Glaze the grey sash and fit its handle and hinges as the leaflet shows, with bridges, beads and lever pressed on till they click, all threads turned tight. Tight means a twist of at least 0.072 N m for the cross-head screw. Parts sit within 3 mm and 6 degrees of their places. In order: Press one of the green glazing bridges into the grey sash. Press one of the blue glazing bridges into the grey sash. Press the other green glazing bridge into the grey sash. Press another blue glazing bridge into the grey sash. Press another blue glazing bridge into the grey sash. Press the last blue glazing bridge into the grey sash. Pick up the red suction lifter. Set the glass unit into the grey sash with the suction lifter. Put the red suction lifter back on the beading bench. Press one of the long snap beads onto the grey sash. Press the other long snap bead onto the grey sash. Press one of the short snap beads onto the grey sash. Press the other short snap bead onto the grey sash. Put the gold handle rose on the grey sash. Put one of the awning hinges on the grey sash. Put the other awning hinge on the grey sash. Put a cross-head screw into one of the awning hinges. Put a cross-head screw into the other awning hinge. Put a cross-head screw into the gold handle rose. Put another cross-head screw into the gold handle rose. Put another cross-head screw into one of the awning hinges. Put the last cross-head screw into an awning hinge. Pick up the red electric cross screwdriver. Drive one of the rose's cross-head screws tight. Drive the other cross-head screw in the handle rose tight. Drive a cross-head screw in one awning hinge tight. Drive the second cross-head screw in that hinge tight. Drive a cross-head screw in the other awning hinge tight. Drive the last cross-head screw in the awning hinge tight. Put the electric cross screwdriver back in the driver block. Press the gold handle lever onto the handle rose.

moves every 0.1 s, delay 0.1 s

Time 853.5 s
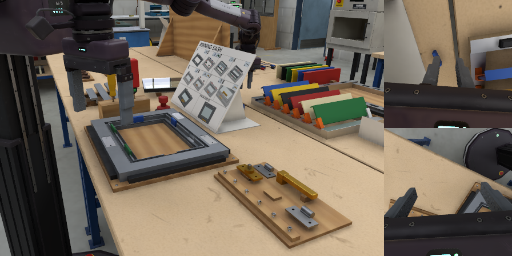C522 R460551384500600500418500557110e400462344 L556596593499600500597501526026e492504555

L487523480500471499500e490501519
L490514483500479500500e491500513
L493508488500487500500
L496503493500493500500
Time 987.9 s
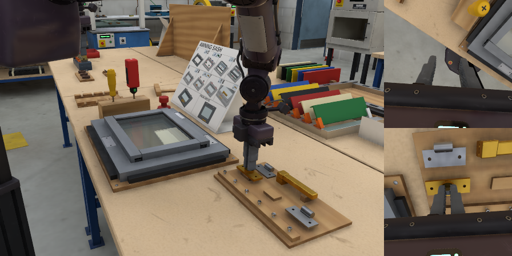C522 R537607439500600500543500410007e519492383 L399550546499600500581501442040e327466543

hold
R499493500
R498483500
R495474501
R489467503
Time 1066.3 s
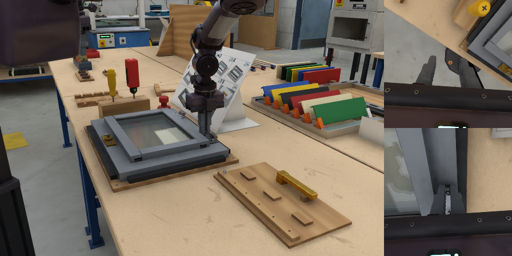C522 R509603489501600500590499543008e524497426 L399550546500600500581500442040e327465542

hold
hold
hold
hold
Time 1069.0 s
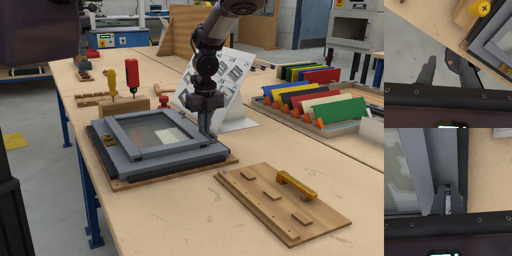C522 R509603489499600500590500543008e524497426 L399551546500600500581500442040e327465542

hold
hold
R500499499500500499500
R500498499
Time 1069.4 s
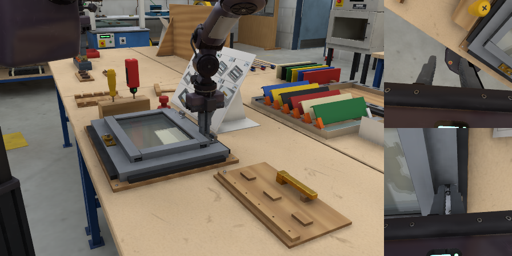C522 R509603489500600500590500543008e524497426 L399550546500600500581500442040e327465542

R500499500500500499500
R500501500
R500503499
R500504499
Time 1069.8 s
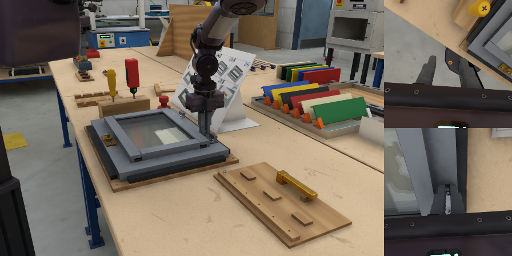C522 R509603489501600500590499543008e524497426 L399550546500600500581500442040e327465542

R500505499
R500500499
hold
hold
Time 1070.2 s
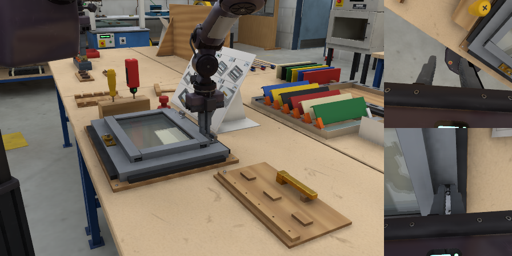C522 R509603489501600500590499543008e524497426 L399551546500600500581500442040e327465542

hold
hold
hold
R499499499
R499498500
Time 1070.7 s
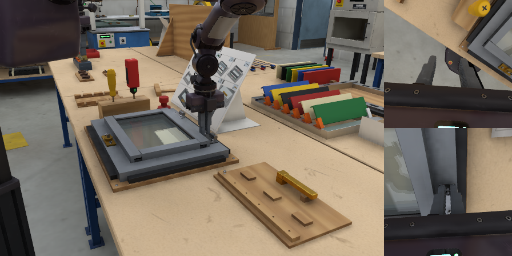C522 R509603489501600500590499543008e524497426 L399550546500600500581500442040e327465542

R499499500500500501500
R499501500
R499503499
R499505499
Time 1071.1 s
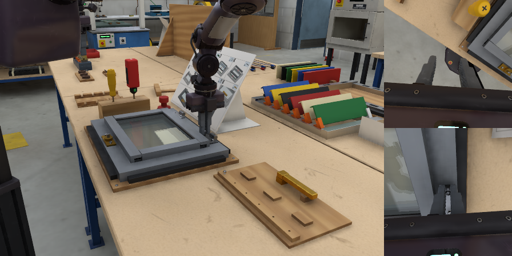C522 R509603489500600500590500543008e524497426 L399550546500600500581500442040e327465542

hold
R500500499
hold
hold
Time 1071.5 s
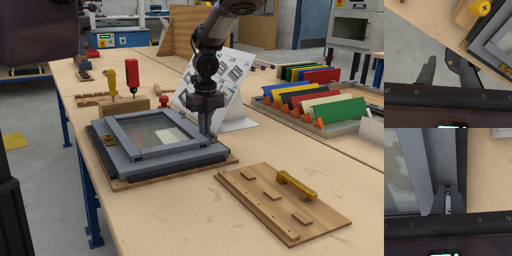C522 R509603489500600500590500543008e524497426 L399551546500600500581500442040e327465542

R499500499
hold
hold
R499499499
R498498498
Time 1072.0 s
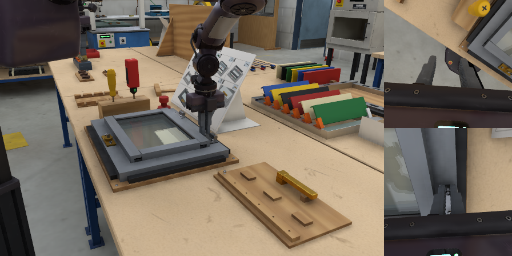C522 R509603489500600500590500543008e524497426 L399550546500600500581500442040e327465542

R499499498
R500501498
R500503498
R499504499
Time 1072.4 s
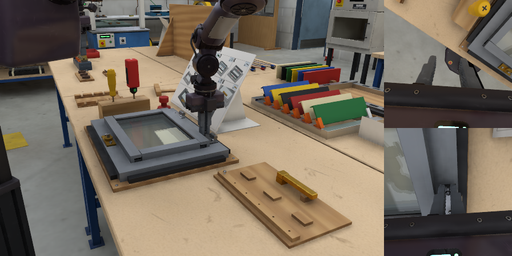C522 R509603489500600500590500543008e524497426 L399550546500600500581500442040e327465542

R499506499
R500500499
hold
hold
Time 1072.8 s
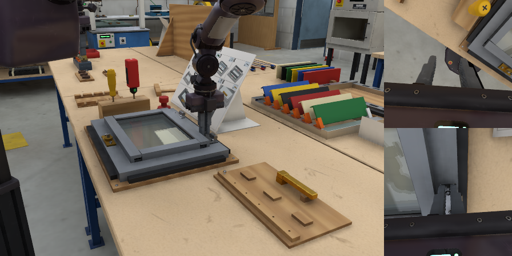C522 R509603489500600500590500543008e524497426 L399551546500600500581500442040e327465542

hold
hold
hold
R499499499
R498498499501500499500
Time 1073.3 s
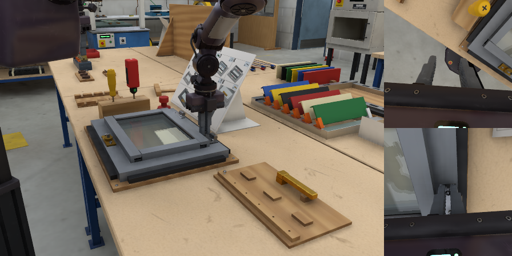C522 R509603489500600500590500543008e524497426 L399550546500600500581500442040e327465542

hold
R499501500
R499503500
R499504499
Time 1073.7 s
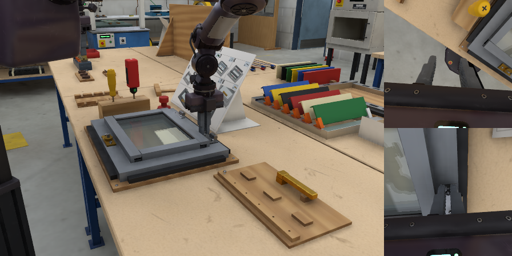C522 R509603489501600501590499543008e524497426 L399550546500600500581500442040e327465542

R499506499
R500500499
hold
hold
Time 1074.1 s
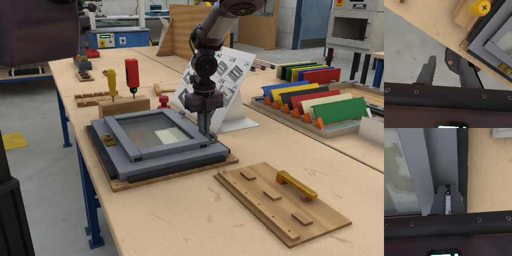C522 R509603489501600501590499543008e524498426 L398550546500600500581500442040e327465542

R499500499
hold
hold
hold
